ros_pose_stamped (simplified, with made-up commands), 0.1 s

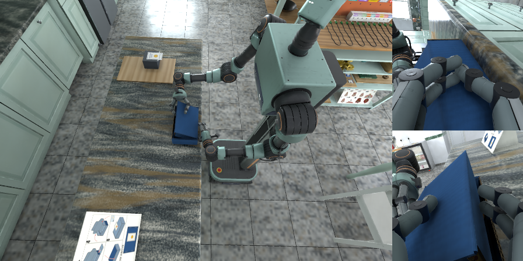R 494 -40 1005, -7 99 -16, 98 4 -18, 49, tips 0 -34 146, 12 32 147, -12 34 147. L 360 6 932, 23 -92 -33, -8 32 -94, 0, tips 0 5 145, 12 -3 146, -12 -3 146. Base. Camera 413 538 1910, -2 -45 -89, -100 -2 3
right_pose: {position: {x: 0.4941, y: -0.0403, z: 1.0048}, orientation: {x: -0.569, y: -0.505, z: -0.398, w: 0.514}}
right_gripper: {position: 0.0495}
right_thumb: {thumb_x: 0.0000, thumb_y: -0.0336, thumb_z: 0.1457}
right_index: {index_x: 0.0115, index_y: 0.0322, index_z: 0.1466}
right_middle: {middle_x: -0.0115, middle_y: 0.0337, middle_z: 0.1468}
left_pose: {position: {x: 0.3595, y: 0.0062, z: 0.9318}, orientation: {x: -0.100, y: 0.809, z: -0.574, w: 0.069}}
left_gripper: {position: 0.0000}
left_thumb: {thumb_x: 0.0000, thumb_y: 0.0053, thumb_z: 0.1446}
left_index: {index_x: 0.0115, index_y: -0.0030, index_z: 0.1459}
left_middle: {middle_x: -0.0115, middle_y: -0.0033, middle_z: 0.1457}
base: {forward: 0.0000, left: 0.0000, turn_left: 0.000}

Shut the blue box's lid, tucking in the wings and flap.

right_pose: {position: {x: 0.5011, y: -0.0401, z: 0.9901}, orientation: {x: -0.576, y: -0.498, z: -0.388, w: 0.521}}
right_gripper: {position: 0.0470}
right_thumb: {thumb_x: 0.0000, thumb_y: -0.0338, thumb_z: 0.1458}
right_index: {index_x: 0.0115, index_y: 0.0325, index_z: 0.1466}
right_middle: {middle_x: -0.0115, middle_y: 0.0281, middle_z: 0.1460}
left_pose: {position: {x: 0.3597, y: 0.0062, z: 0.9319}, orientation: {x: -0.100, y: 0.809, z: -0.575, w: 0.069}}
left_thumb: {thumb_x: 0.0000, thumb_y: 0.0047, thumb_z: 0.1440}
left_index: {index_x: 0.0115, index_y: -0.0025, index_z: 0.1457}
left_middle: {middle_x: -0.0115, middle_y: -0.0027, middle_z: 0.1455}
base: {forward: 0.0001, left: 0.0000, turn_left: 0.000}
